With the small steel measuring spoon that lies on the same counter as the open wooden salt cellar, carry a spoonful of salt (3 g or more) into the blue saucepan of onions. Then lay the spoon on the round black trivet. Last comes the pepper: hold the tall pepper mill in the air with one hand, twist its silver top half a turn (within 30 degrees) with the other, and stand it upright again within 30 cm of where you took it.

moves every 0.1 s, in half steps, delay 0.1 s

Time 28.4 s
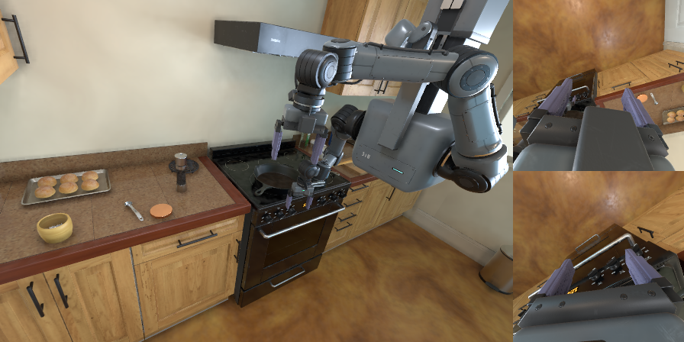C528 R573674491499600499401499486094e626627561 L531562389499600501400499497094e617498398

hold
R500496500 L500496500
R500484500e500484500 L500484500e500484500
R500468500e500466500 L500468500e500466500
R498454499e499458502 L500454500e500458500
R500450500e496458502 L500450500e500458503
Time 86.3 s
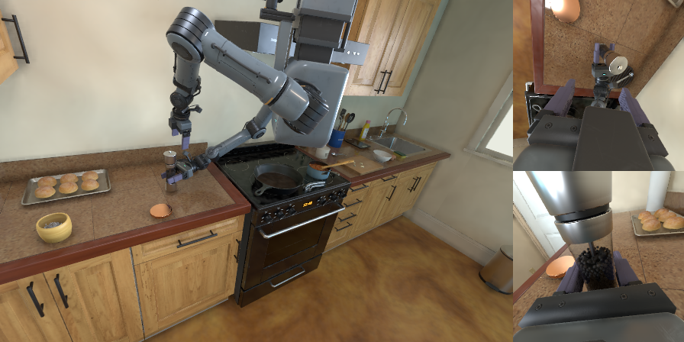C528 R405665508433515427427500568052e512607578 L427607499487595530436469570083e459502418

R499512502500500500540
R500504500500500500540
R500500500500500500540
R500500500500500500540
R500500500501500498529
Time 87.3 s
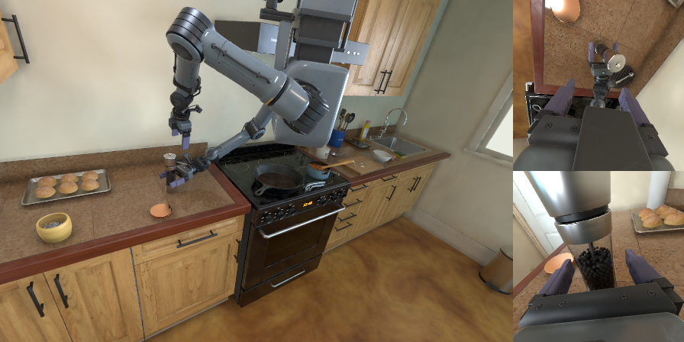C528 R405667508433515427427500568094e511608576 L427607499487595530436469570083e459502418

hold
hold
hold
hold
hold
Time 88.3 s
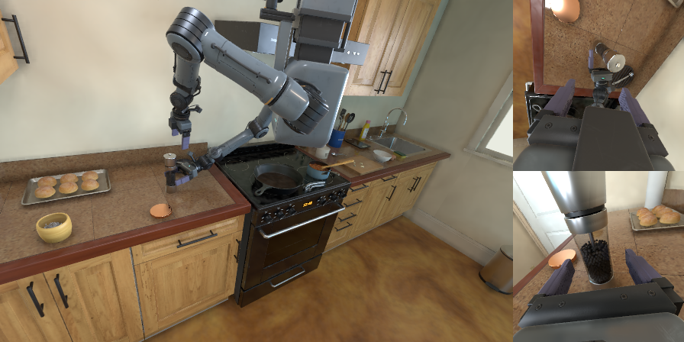C528 R411667515433516428427501568094e516607580 L427607499487595530436469570083e459502418

R551478556
R548470552
R545466547
R533470536499500502500
R521480522
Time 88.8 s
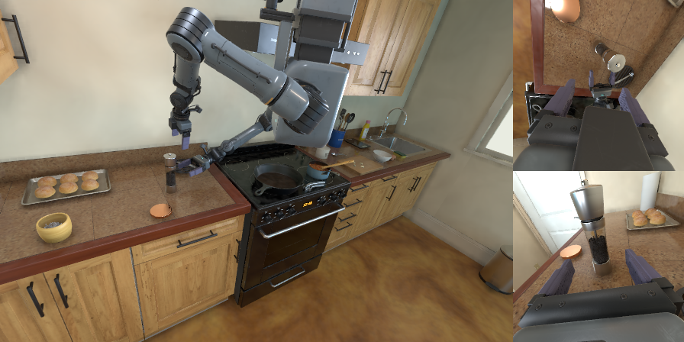C528 R424660529433516428427500568094e530600594 L427607499487595530436469570083e459502417

R509490509
hold
hold
hold
hold
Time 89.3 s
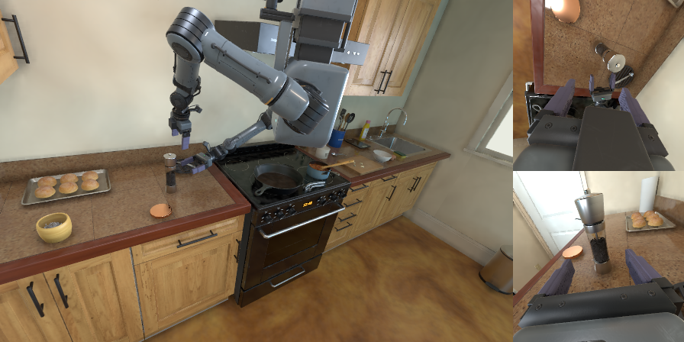C528 R426658531433515428427500568094e532597597 L427607499487595530436469570083e459502417

hold
hold
hold
hold
hold
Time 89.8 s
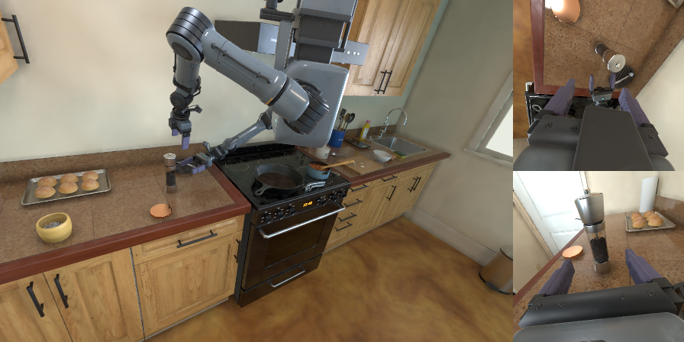C528 R426658531433515427427500568094e532597597 L427607499487595530436469570083e459502418

hold
hold
hold
hold
hold
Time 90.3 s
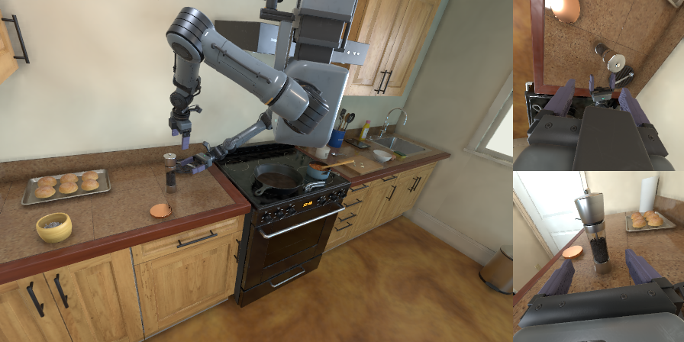C528 R426658531433515427427500568094e532597597 L427607499487595530436469570083e459502418

hold
hold
hold
hold
hold
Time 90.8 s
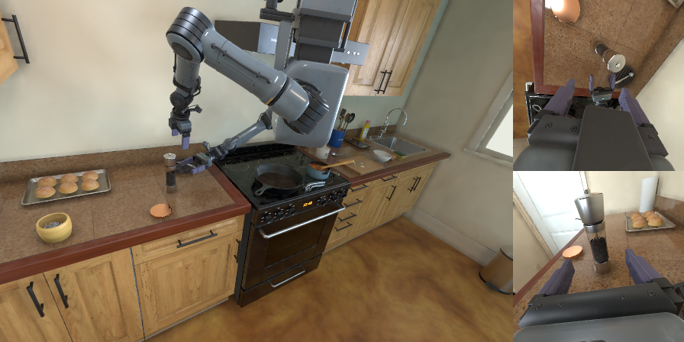C528 R426658531433515427427500568094e532597597 L427607499487595530436469570083e459502418

hold
hold
hold
hold
hold
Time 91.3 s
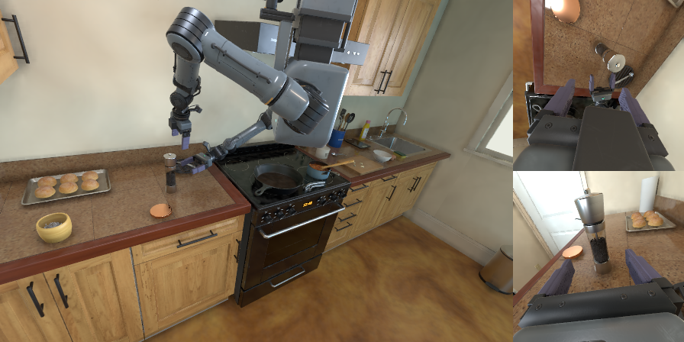C528 R426658531433515427427500568094e532597597 L427607499487595530436469570083e459502418

hold
hold
hold
hold
hold
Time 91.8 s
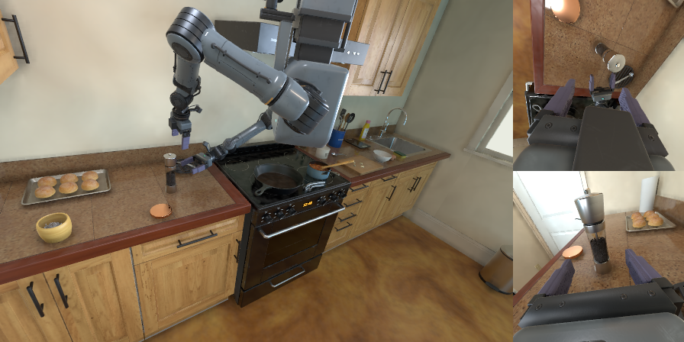C528 R426658531433515427427500568094e532597597 L427607499487595530436469570083e459502418

done
